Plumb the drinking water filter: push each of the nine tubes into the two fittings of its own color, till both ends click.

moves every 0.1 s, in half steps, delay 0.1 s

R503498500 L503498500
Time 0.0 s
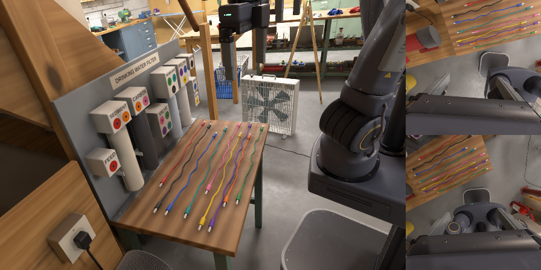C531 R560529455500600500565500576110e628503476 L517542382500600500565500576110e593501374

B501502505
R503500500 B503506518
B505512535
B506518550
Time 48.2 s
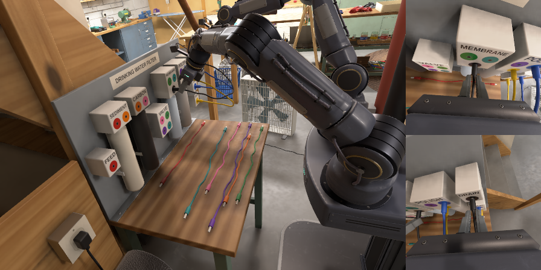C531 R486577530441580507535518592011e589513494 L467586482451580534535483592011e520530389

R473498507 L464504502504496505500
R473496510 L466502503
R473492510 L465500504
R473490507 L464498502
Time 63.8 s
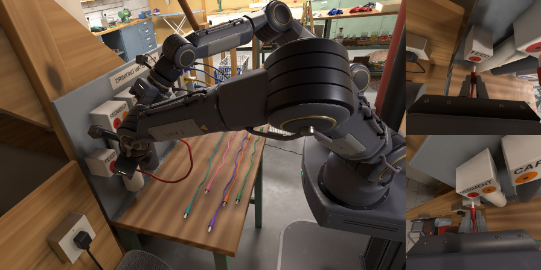C531 R440575398432571482530550581012e547529449 L434600383456577547532465588012e525529320

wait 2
R503498502
R505498504 L503498502
R506498505
R505498504
L503496502
hold
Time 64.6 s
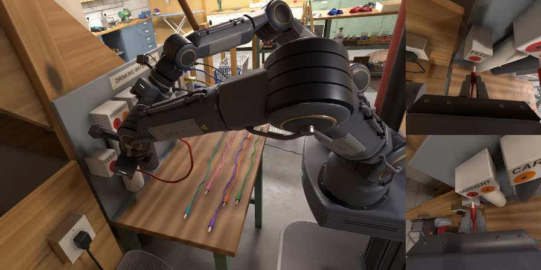C531 R440575398432571482530550581012e547529450 L435600383456577546532465588012e525529320

R502498501 L500498503
R494500505 L492498504499502502500
R487500511 L485498507
R485500511 L485498507502502501500
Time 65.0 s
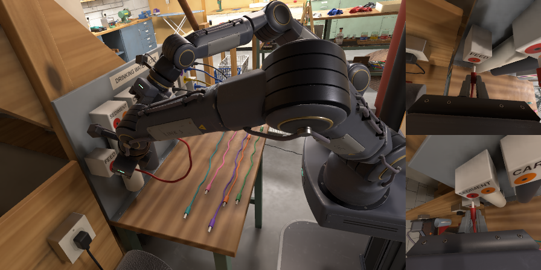C531 R439575399432571482530550581012e547530450 L433600384456577547533466588012e525530321

R489500509 L488496506
R490498507 L489496505
R490498507 L488496506
R487498508499500502500 L487498508
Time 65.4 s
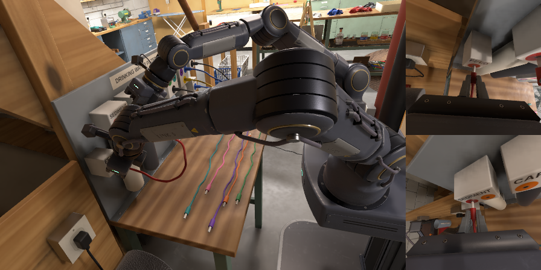C531 R435575400432571482530550581012e544532449 L430600385457576548534465587012e522532321

R485498511500500503500 L484498508500500503500
R478498516500502503500 L480496510
R470498521501504506500 L471494513503498507500
R469498522 L469494515
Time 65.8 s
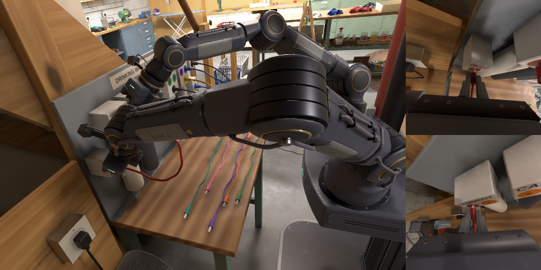C531 R432576401432571481530550581012e542535449 L427600386457577547534465587012e520534323

R462498525503506507500 L467494515503496510500
R464500526 L464494516
R464502526 L464494516
hold
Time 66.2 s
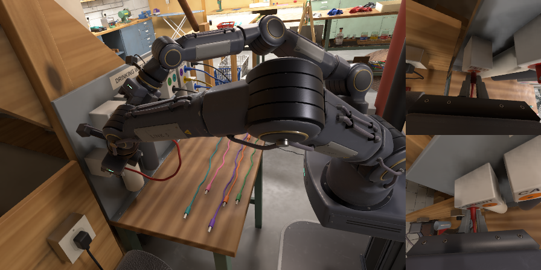C531 R431576401432571482530550581012e540539447 L427600386457577547533465588012e518535324

R467500525 L468494514
R479500519501504506500 L480494510503498507500
R490498510500502503500 L494496505502500504500
R498498506 L500496503500500503500
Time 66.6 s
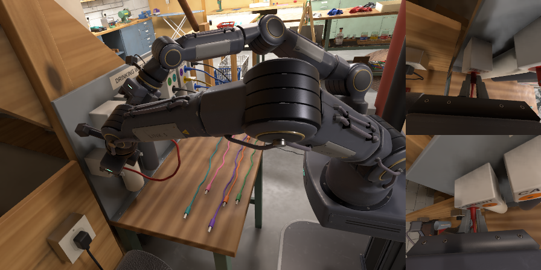C531 R431576401432571482530550581012e540538448 L426600386457577547533465588012e517535324

R505498504499500502500 L506496502500500500500
R505498504
hold
hold
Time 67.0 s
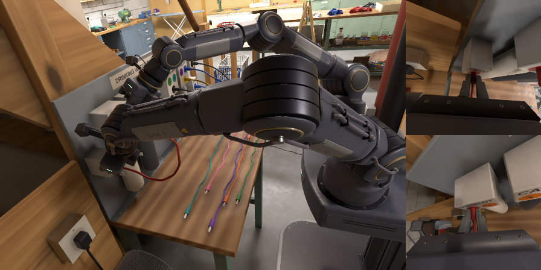C531 R431576401432570481529551581012e542536449 L426600386457577547533465588012e518534324

L504496501 B500500500
hold
hold
hold
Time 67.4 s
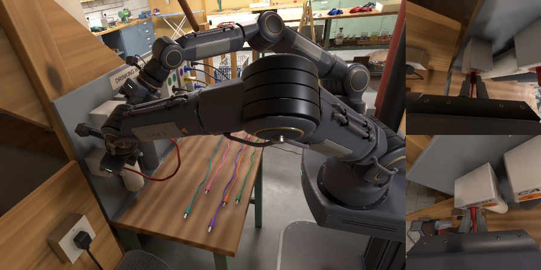C531 R431576401431570481529551581012e542536449 L426600386457577547533465588012e519533324

hold
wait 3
R505498504501502498513 L504498501500500500510
L504498501500500500508
hold
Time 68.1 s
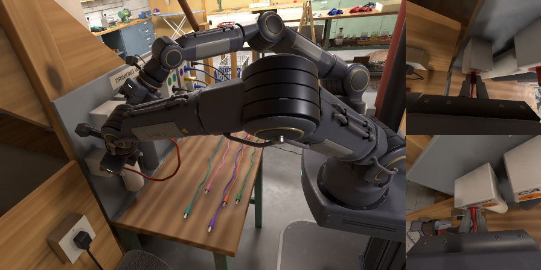C531 R431576401432571481530550581012e542536449 L426600386457577547533465588012e519533324

hold
hold
hold
hold
hold
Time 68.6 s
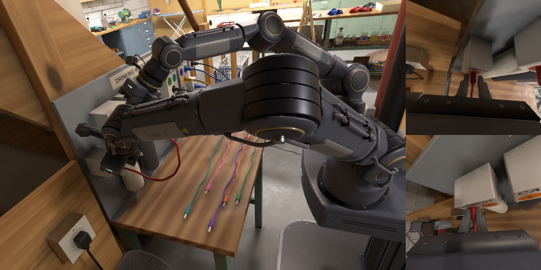C531 R431576401432571481530550581012e542536449 L426600386457577547533465588020e519533324

hold
hold
R506494502 L504494498
R516482504 L511480491
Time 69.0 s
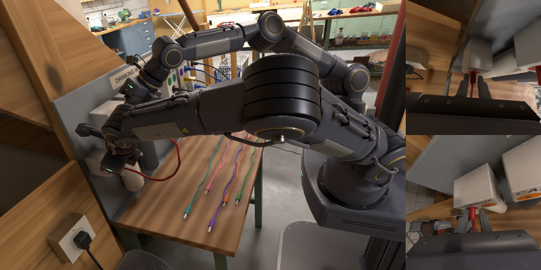C531 R432576402432571482530550581025e542536449 L426600386457577547533465588020e519533324

R529472511 L520468482
R540468524501504498500 L527462470499494502500
R542476540502510497500 L529470459499488502500
R541500556505516494500 L532490452498478499500
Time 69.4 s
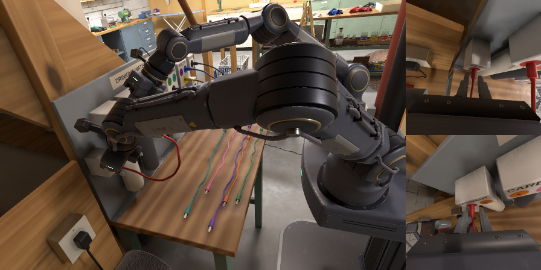C531 R437571404432571483532550581025e546530452 L429595382456577546532466588020e524529322

R539524570509522491500 L534514446497470498500
R540542581511526488500 L540530448495466496500
R542550582509526487500 L547540452494466495500
R544556583509526487500 L555548458495466494500
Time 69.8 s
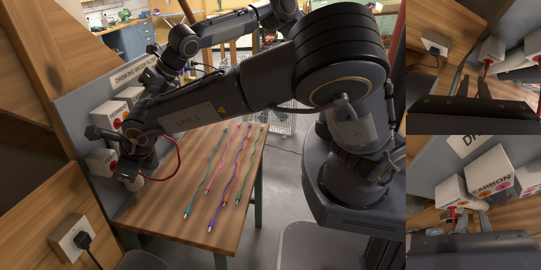C531 R445575418435576497546543578025e553522456 L437597371449578535513467594020e534521322

R549562582508528489500 L561554463494466491500
R553564577510528490500e514488508 L567558469494468488500
R554568576510528490500 L569558476495468487500
R552568575508526489500 L570558481495470487500
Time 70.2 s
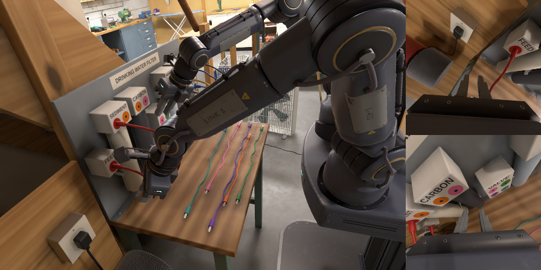C531 R455588435443581514564533569025e557519458 L449609363447583518487471595020e539514329

R554570569508524489500 L568558487495472487500
R554572566509524491500 L565556495495472487500
R553574563509524491500 L562554503495472487500e483496547
R553576560509522491500 L556546511494472488500
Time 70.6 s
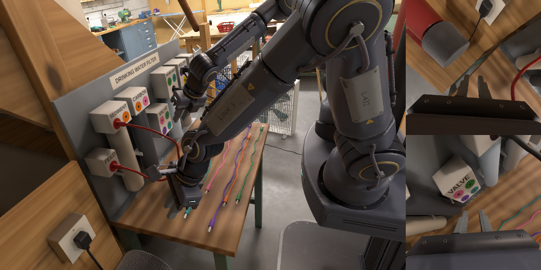C531 R466604451453583530578524557025e558518457 L463622360453588505465477591020e539511338

R550576558509522491500 L552542517493472490500
R551578559509522491500 L543536526491472491500
R553580560507522490500 L534532535489470492500
R552572562506522492500 L524526542486468495500
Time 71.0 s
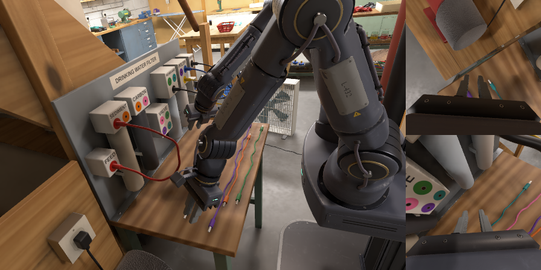C531 R476621463464583542588516544025e555521454 L474631363461592491446485583020e535511351

R554566566507522493500e474524501 L513522547487468498500
R556556570506522495500 L501520547486466499500
R553542573505522494500 L493516544486466499500
R556532577503522492500 L487514545484466501500
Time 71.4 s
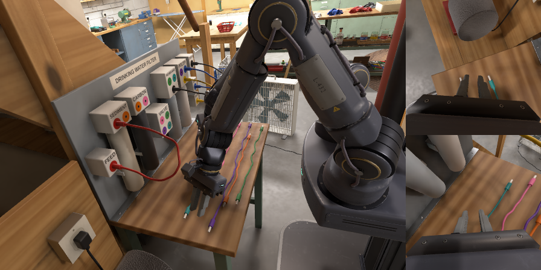C531 R487635477476583551595509530025e550525454 L476637372467591473427494568020e528515368

R554522576502520494500 L482512542485466504500
R553516577504520495500 L478514538485466504500
R549512572504520495500 L477514535487470505500
R542510562502516494500 L479516529489474505500
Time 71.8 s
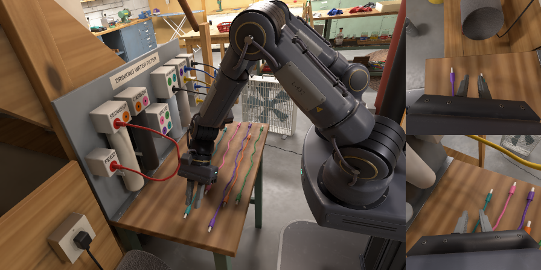C531 R499641494488582555599504515025e548527458 L472640381475586456412499548020e522524383

R535510550501514496500 L482514524490480503500
R524510535 L487514515493486503500
R515510521501504498500 L493514507496492502500
R509504509
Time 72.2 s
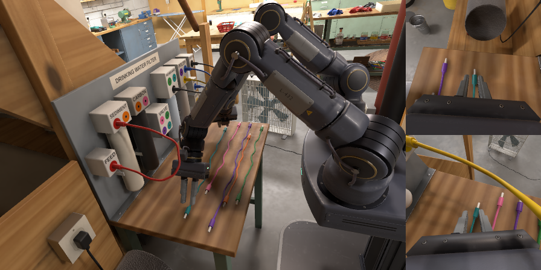C531 R506644505496582557600501505025e548528463 L468644387481582446406500534020e518532391

R504500501500502500500
R501498498
hold
hold
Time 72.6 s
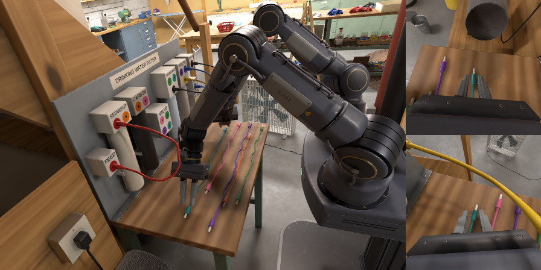C531 R507645506498582557600500504025e548529463 L468645387482582445405500532020e518534393

hold
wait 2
R500500497 L500500500e493504493
Le493504493
R501498498
